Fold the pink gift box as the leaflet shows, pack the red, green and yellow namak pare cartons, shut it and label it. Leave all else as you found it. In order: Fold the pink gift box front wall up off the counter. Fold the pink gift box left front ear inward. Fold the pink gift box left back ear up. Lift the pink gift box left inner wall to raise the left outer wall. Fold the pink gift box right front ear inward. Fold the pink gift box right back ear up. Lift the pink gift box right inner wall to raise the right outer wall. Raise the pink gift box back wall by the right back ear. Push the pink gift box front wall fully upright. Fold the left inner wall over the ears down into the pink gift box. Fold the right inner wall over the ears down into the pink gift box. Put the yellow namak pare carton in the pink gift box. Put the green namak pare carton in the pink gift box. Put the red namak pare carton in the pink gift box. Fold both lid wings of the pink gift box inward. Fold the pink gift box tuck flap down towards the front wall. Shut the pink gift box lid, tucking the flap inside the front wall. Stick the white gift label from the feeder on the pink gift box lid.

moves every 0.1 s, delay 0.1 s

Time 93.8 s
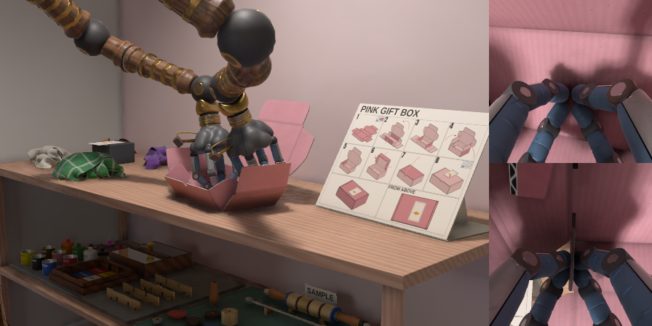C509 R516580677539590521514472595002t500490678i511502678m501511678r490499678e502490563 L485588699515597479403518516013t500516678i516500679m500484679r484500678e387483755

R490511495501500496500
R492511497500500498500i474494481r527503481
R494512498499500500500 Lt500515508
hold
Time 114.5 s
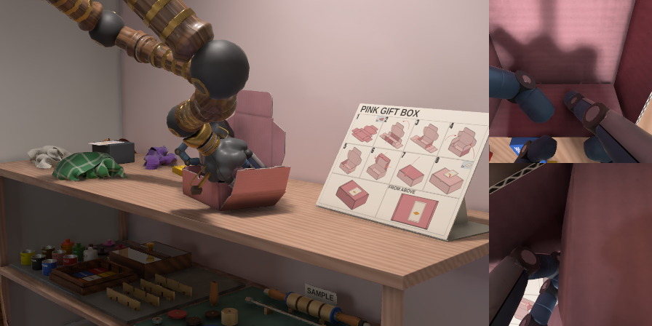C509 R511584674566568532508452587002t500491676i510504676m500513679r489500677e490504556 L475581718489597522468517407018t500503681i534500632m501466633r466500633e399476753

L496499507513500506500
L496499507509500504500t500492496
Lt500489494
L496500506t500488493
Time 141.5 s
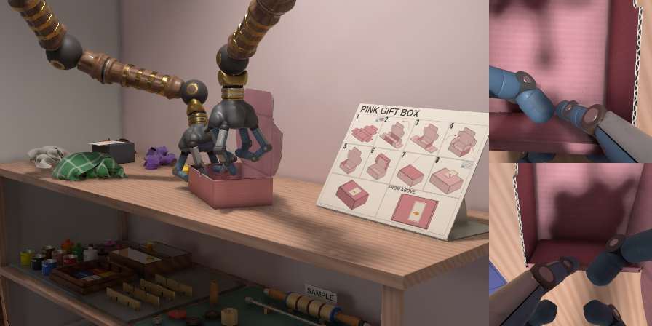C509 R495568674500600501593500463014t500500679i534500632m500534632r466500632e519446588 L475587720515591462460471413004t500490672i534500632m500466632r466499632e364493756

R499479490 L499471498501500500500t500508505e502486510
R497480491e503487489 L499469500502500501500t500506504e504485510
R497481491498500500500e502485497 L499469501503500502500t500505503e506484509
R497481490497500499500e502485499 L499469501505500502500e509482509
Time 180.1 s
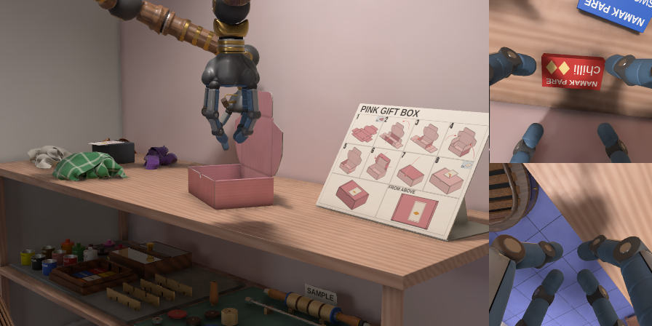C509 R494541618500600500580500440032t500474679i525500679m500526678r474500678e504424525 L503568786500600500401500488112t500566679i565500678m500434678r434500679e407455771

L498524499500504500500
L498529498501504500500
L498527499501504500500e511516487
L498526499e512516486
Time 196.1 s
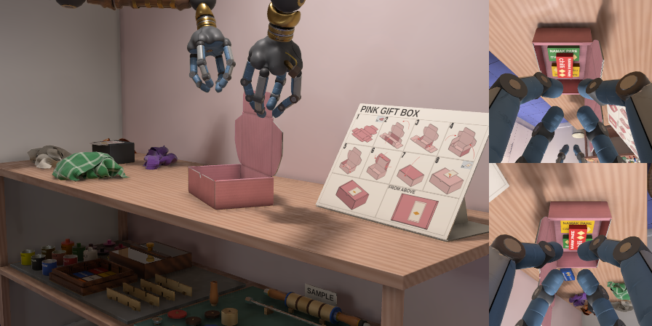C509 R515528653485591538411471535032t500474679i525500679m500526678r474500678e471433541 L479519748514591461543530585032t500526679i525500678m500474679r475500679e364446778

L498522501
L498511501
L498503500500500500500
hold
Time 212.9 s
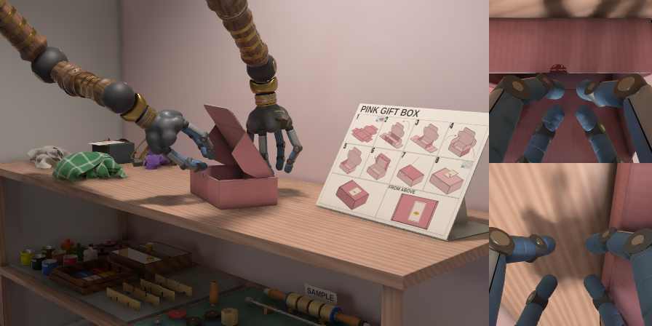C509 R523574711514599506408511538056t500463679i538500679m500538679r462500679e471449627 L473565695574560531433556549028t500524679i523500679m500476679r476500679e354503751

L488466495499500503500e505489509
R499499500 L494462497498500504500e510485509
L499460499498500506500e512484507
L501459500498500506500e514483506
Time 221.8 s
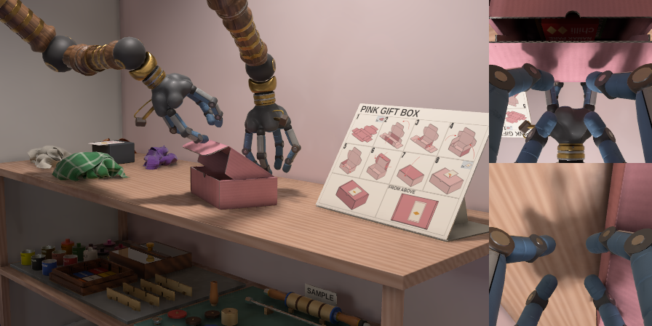C509 R522574710513599506408510538057t500463679i538500679m500539679r462500679e472449626 L476545692567569527428551547058t500539679i539500678m500461679r461500679e362495752

L494513499501499498500
L496514500501500498500t500501500e496505498
L499511500501500497500e498503499
Rm501501500 L501511501502500495500
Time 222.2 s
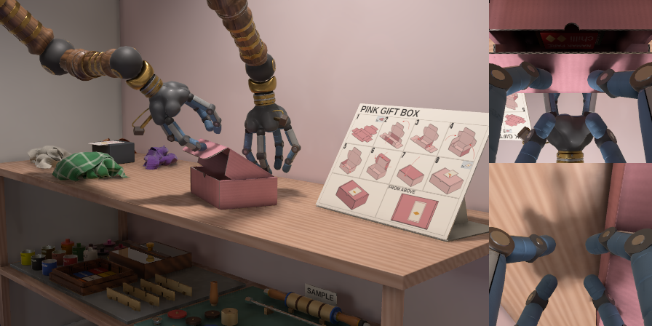C509 R522574710513599506408510538056t500463679i538500679m500539680r462500679e472449626 L475550692568567528429552548063t500541679i542500678m500459679r459500679e361497752

L503511501503500493500t500501500
L505509502504500490500
Rm501501500 L505508503504500488500t500501501
L505507504504500489500i500500501
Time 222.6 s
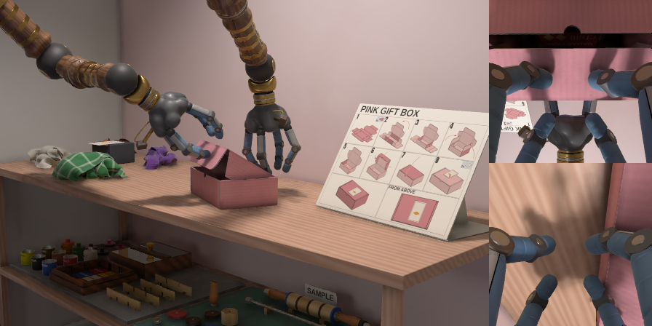C509 R522574710513599506408510538056t500463679i537500678m499538679r462500679e472449626 L477554692576557531436558550063t500541678i542500678m500459679r459500679e359500750

R498501499500500499500 L506507504503500492500
Rm502501500 L504508503502500495500t500502500
Ri501501501 L501509502501500497500
Ri502501501 L500512502501500498500t500500499e501502497
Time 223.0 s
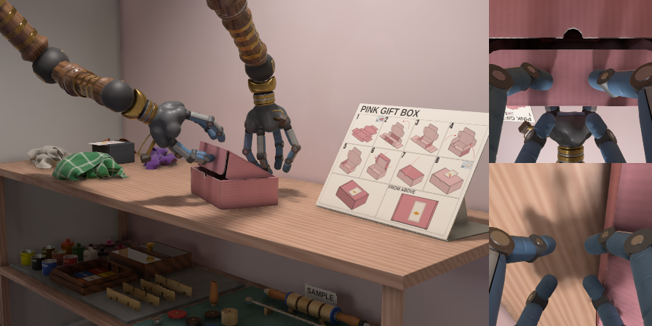C509 R522574710514599506408510539055t500463679i537499678m499537679r462500679e472449626 L479557692581548533442562553064t500542679i540499678m500459679r459500679e356503748

Rm503502500 L500513502t500499500e502501496
L499511501500499500500
Rm504502500 L496510500499499502500i503501502
Ri502502501 L495507499498499506500
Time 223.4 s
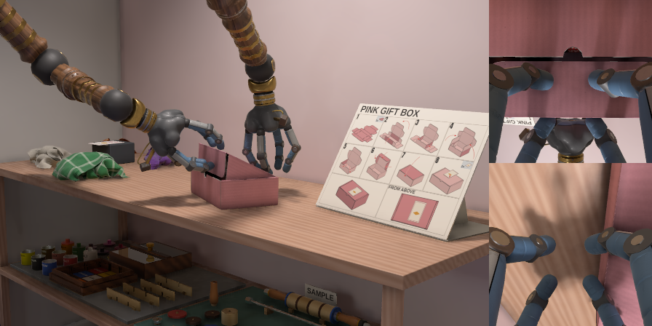C509 R522574710514599506408510539055t500463679i537499679m499537678r462500679e472449626 L478562692581548533442562553064t500542679i540500678m500458679r459500679e356505747

Ri503502501 L495505499497500509500i503501502
L495505499496500510500
R499500500m503502501 L495506499496499510500
R502498500m503502501 L493509498497499509500i499499499
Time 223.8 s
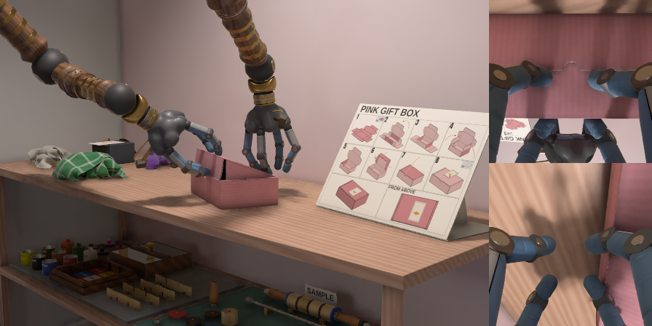C509 R522574711514599506408511539055t500463679i538500679m500538678r462500679e472449626 L476566692574560530434557549064t500542679i543501680m500458679r458499679e356504748

R505495500 L493512498497500508500
R505486500500501499500i500499500m500501501 L493515497497500506500e503499499
R503477501i499499499m498499500 L494516498498500504500r501502500
R502470501e503485501 L495515499499500503500m501502500
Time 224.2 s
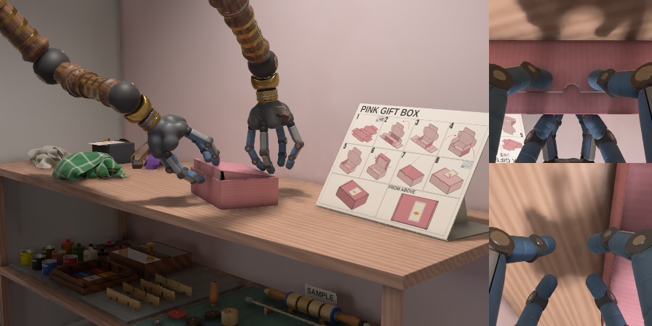C509 R524570711514599506409511539057t500463679i539501679m502539679r462500679e472448626 L473572691568568528429552547065t500542679i542500679m499457679r457499679e357504747

R501468501e503483501 L496513499499500503500
R501472502e501486501 L497510499m502502499
R501480501m499499500 L498507499r502502499
R500489500 L499504500
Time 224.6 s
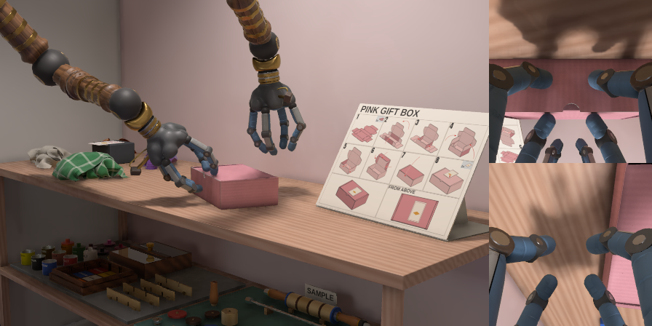C509 R525558711515599506409511539056t500463679i538500679m501538679r462500679e474438624 L472577690566570527427550546064t500542679i542500679m499458679r457500679e357505746

hold
hold
Lr503502500
R499499499t500503500i498500500m500496500r502500500 L498500500t500497500i496500500m502503500r504501500
R498498489500505501500t500508500i492500500m500491500r508500500 L493492498t500491500i491500500m501508500r509501500
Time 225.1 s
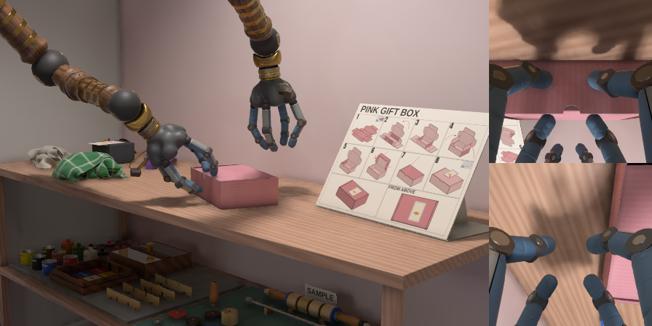C509 R525556711514599506409511539055t500463679i538500679m500538679r462500679e474437624 L472578690566570527427550547065t500542679i542500679m499457679r457500679e356505746

R497497477501512501500t500512500i489500500m500487499r512500500 L487482495t500488500i487500500m501512500r513501500
R497496470501522502500t500512500i488500500m500487499r512500500e505490481 L479474495t500489500i488500500m500512500r513500500
R496495467502531503500t500512500i488500500m500487500r512500500e506492484 L471472500t500495500i494500500m500505500r506500500
R496495467502534504500t500505500i488500500m500495500r511500500 L468476519t500497500i496500500m500505500r505500500e479491527
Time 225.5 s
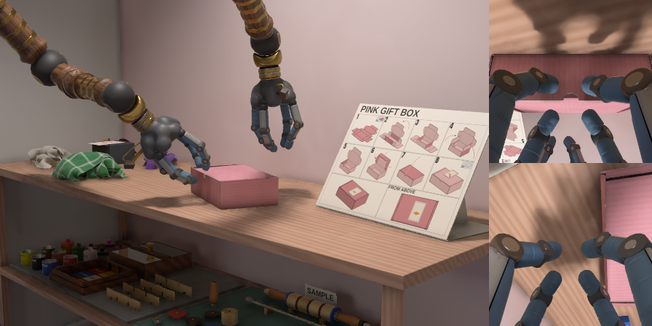C509 R525556703514599504418509556032t500474679i529500679m500526679r472500679e477433617 L467571689566571527427550547043t500530679i531500680m500467679r468500679e354505748

R496497467501535504500t500505500i495500500m500495500r506500500e505506475 L469481539t500497499i495500498m500504499r504500498e470486537
R497497467501535504500t500501499i497500499m500498499e505508474 L469484548t500494498i490500496m500509497r509500496e464483540
R497498466501535504500t500506497i494500496m500491496r506500496e504502477 L469486549t500499499i498500499m500501499r502500499e462480538
R498496466501535504500t500502500i497500500m500498500r502500500e503497479 L469485549503501502500t500501501i503500501m500500501r499500501e465475537
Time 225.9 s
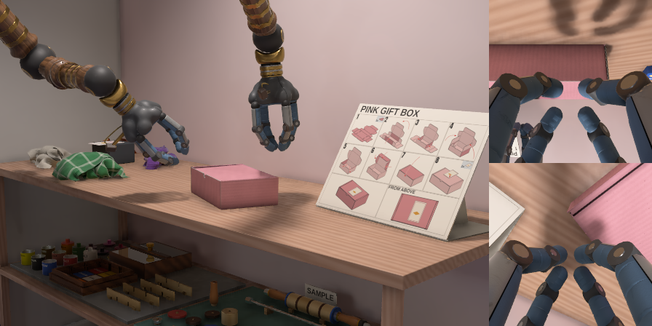C509 R524555688509600501458503591018t500481679i519500679m500519679r481500679e480431605 L453562702566570527427550547032t500525678i524500678m500474678r475500678e341500763

R497496466501535504500t500503499i494500498m500495498r507500497e502497478 L469485549506503503500e469470535
R497497466501535504500t500507496i488500494m500489494r513500493e502497477 L469485548509504504500e473465534
R497496466502533504500t500499501i501500501m500502501r499500501e501497476 L469485548512505505500e477461532
R497497466501525503500e500496475 L470486548513506506500e479459529
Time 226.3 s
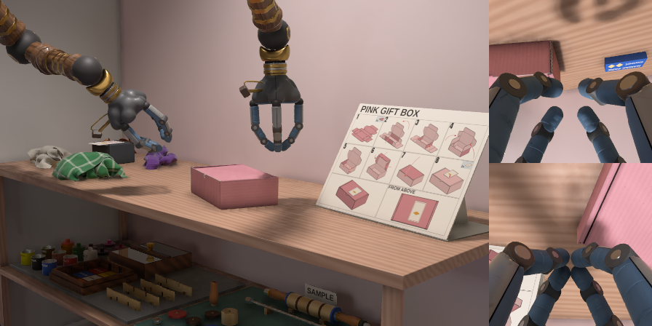C509 R523553672504600499511500599007t500486677i512500676m500512676r488500676e481427593 L440556723565570529428544554034t500526679i526500679m500473679r474500678e326487779

R497497467501517502500m500505503e500496476 L470486549513506506500e477456527
R497497471500508502500e499497480 L470485549513506505500e476454525
R497497477500502501500 L469485548513507505500e475454521
R498498487 L469485548513506506500e476454518
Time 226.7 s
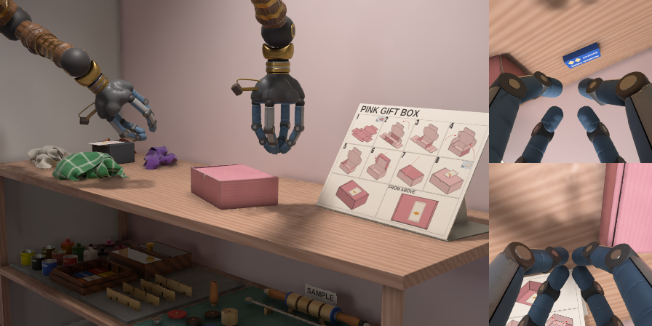C509 R522552658500600500539500592014t500483679i516500679m500517679r484500679e481424581 L426549745563569537431527568033t500526679i526500679m500473679r474500678e314468791

L469485547512506506500e476452515
L470486547512506505500e475453512
L470486548513506505500
L469487547513506506500
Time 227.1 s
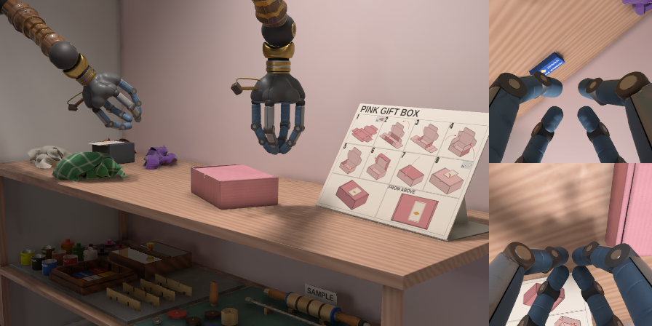C509 R522552655500600500539500592014t500483679i516500679m500517679r484500679e481423578 L413543766561566543437507578033t500526679i526500679m500473679r474500678e302447798

L468490545512506505500
L467498545512506505500e454491496
L466507544512506505500e442513490
L465513543512506505500e442521486
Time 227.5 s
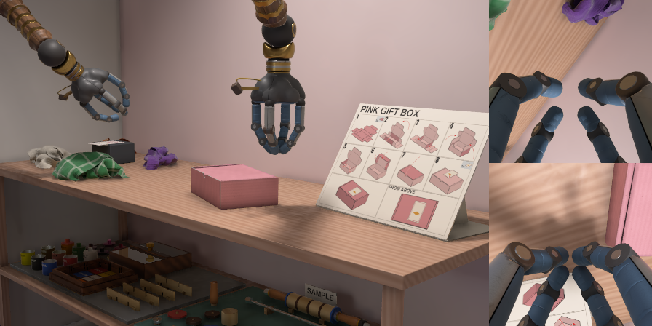C509 R522552655500600500539500592014t500483679i516500679m500517679r484500679e481423578 L399539787560562550446486583033t500526679i526500679m500473679r474500678e285434798

L464517543513507505500e446524482
L465519542513507504500e452522481
L466518541513506504500e459519481
L466519540512506505500e469514484
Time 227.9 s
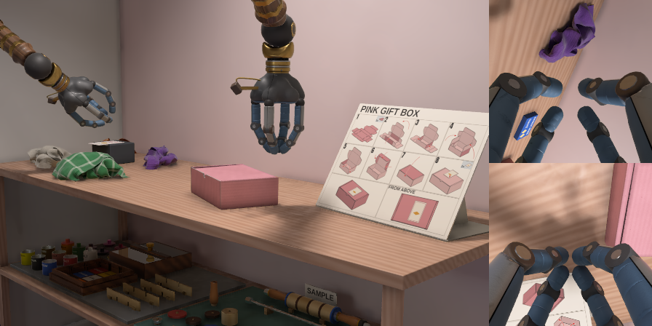C509 R522552655500600500538500592014t500483679i516500679m500517679r484500679e481423578 L383546807561557555456467584033t500526679i526500679m500473679r474500678e260443790

L465519541512506505500e477509487
L465518541513506505500e482508489
L466517540512506505500e484510489
L470515536510505504500e487511490
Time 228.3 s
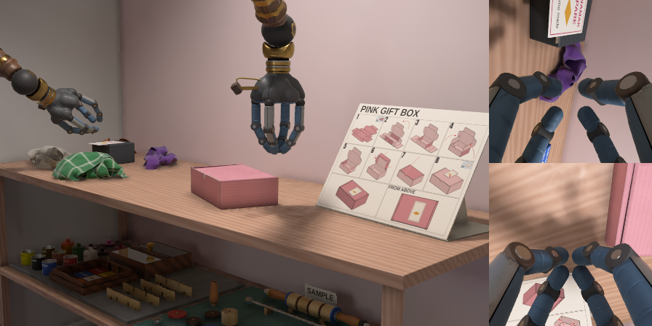C509 R522552655500600500538500592014t500483679i516500679m500517679r484500679e481423578 L368555826562551559468448579033t500526679i527500679m500473679r474500678e248448783

R499499499 L474513529508504503500e489513490
L480510522e493510493
L486506516
L493502508
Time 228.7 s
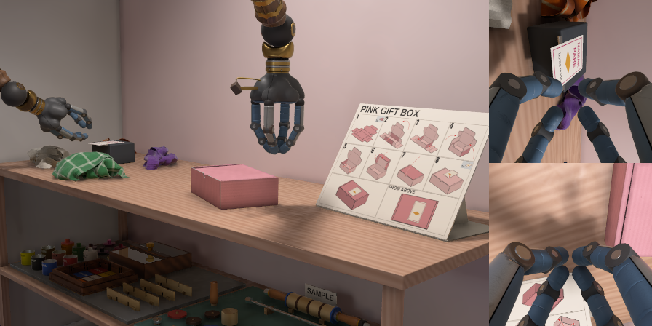C509 R522552655500600500538500592014t500483679i516500679m500517679r484500679e481423578 L356562840564547561476438574033t500526679i527500679m500473679r474500678e241453778

hold
hold
hold
L499499499
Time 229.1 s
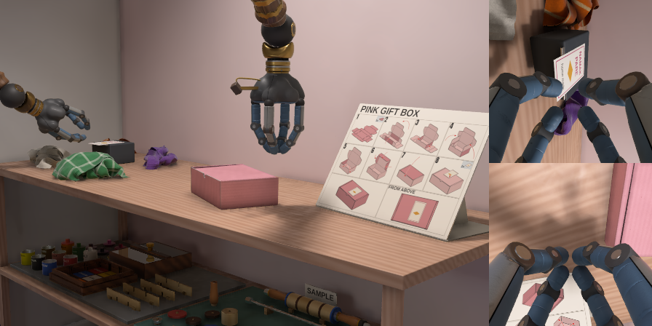C509 R522552655500600500538500592014t500483679i516500679m500517679r484500679e481423578 L355562842564547561475438574033t500526679i527500679m500473679r474500678e241454778

hold
R500499498
L500498499
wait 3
L508513504500499500500
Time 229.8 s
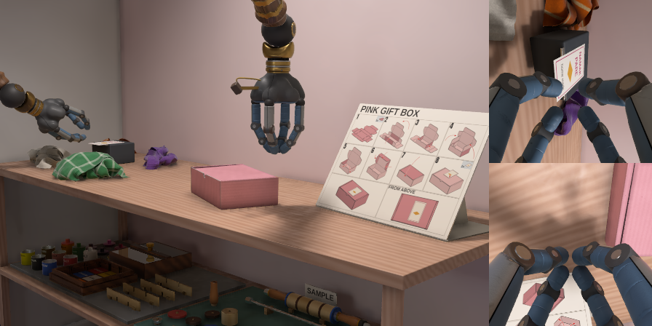C509 R522552655500600500538500592014t500483679i516500679m500517679r484500679e481423578 L355562842564547561475438574033t500526679i527500679m500473679r474500678e241453778

L516525510500498500500
L518524512500498500500
R500500499 L515516512501498500500t500497500i498500500m500503500r502500500
L512510510t500494500i495500500m500505500r504500500
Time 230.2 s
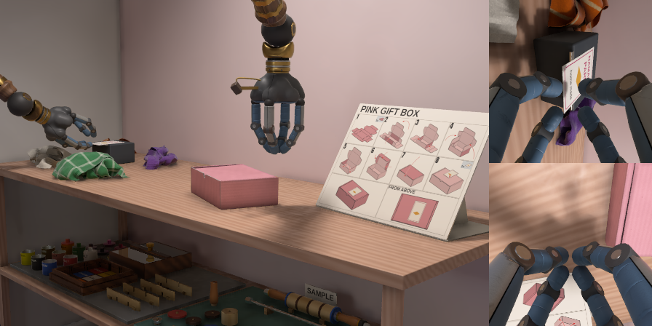C509 R522552655500600500539500592014t500483679i516500679m500517679r484500679e481423578 L360571847563547562474438574033t500526679i527500679m500473679r474500678e247462779

L508505508m500505500
L505501505t500494500i495500500m500506500r504500500
L503500501t500494500i495500500m500506500r504500500
L501500500t500494500i495500500m500506500r504500500
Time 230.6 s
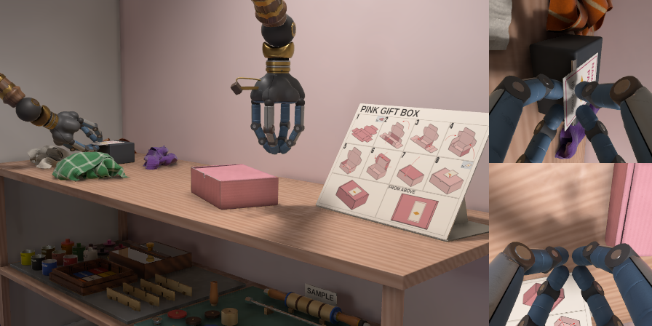C509 R522552655500600500538500592014t500483679i516500679m500517679r484500679e481423578 L364574851562547563473437573022t500520679i522500679m500479679r478500679e252466780

Lt500494500i495500500m500506500r505500500
Lt500494500i495500500m500506500r505500500
Lt500494499i494500500m500506499r505500500
Lt500500499i494500500m500502499r505500500
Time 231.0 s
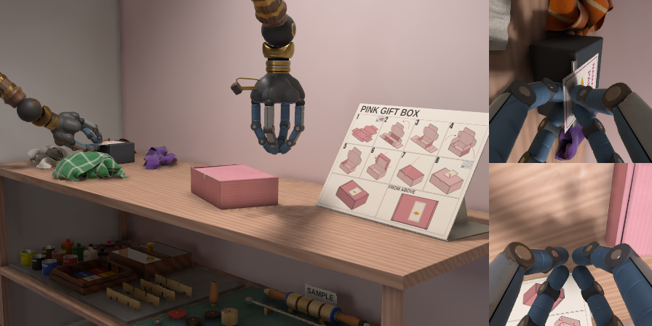C509 R522552655500600500538500592014t500483679i516500679m500517679r484500679e481423578 L365574851562547563473437573009t500513680i517500679m500485680r483500679e253466780

Li499500499r505500500
L500498499r506500500
L500494499t500493497i492500496m499508496r506499496
L499489498t500488495i484500492m499515492r512499492
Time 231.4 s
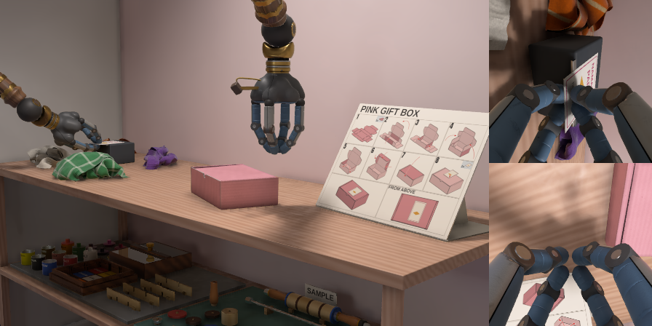C509 R522552655500600500538500592014t500483679i516500679m500517679r484500679e481423578 L365574851562547563473437573008t500514679i515500679m501486679r487501680e253466780

L497483497t500485493i480500489m500520489r517499488
L495477494e498478507
L492470492t500490494i486501492m502515491r513500492
L491465489t500491495i488501493m502514492r511500493
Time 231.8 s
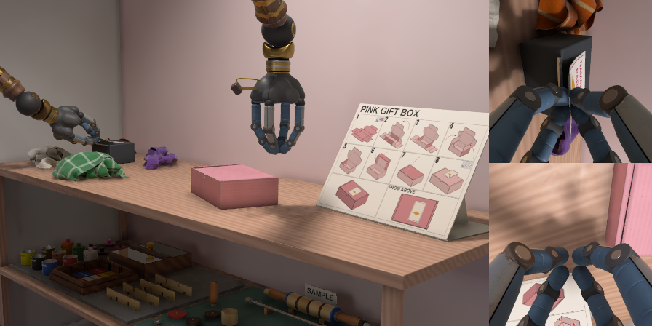C509 R522552655500600500538500592014t500483679i516500679m500517679r484500679e481423578 L364567850562547563473437573002t500510679i511499678m499489679r489500678e251459782

L491460482t500490494i486501492m502515491r513500492
L495461474t500489493i484501490m502517490r515500490
L510475465t500488493i483501490m502518489r516500490
L526490459500501500500e518495511
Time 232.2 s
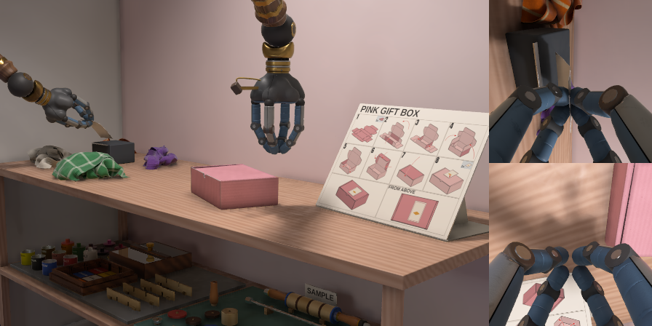C509 R522552655500600500538500592014t500483679i516500679m500517679r484500679e481423578 L360551843562547563473437573002t500510679i511499678m499489679r489500678e245444783

L534497457500502500500r515500490e526505513
L535499457500503500500t500490494i486501492m502515491r513500492e519516507
L534498456500504500500t500492495i489501493m502512493r510500494e513523502
L532497456500504500500e517520504
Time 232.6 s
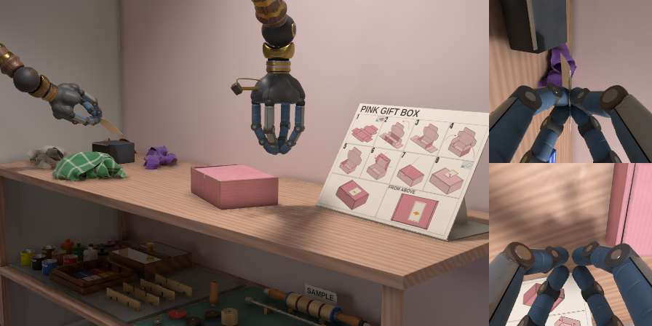C509 R522552655500600500538500592014t500483679i516500679m500517679r484500679e481423578 L374549824563547561475437574002t500510679i511499678m500489679r489500678e252445786

L532498456500503500500e526515509
L533498457500503500500e531516509
L534498458499504500500
L534499457499504500500
